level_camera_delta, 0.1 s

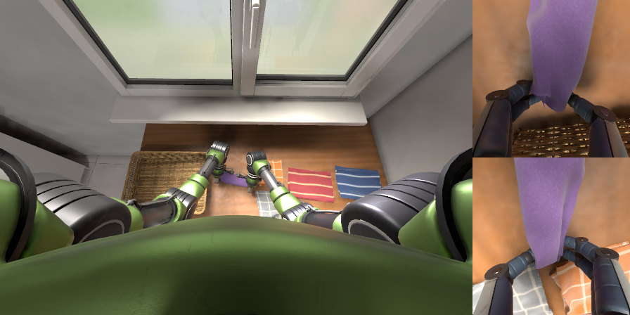R 83 998 227, 0 100 2, 15 -2 99, 30, tips 0 -23 144, 12 25 146, -12 24 146. L -92 998 276, 2 100 2, -29 2 -96, 23, tips 0 19 143, 12 -21 145, -12 -21 145. Base. Head 0 69. Camera 1016, 0 93 36, 100 0 0

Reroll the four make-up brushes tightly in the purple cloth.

R500500500500500500498t500501500i500498500m500500500 L500500500500500500496t500499500i500503500m500503500
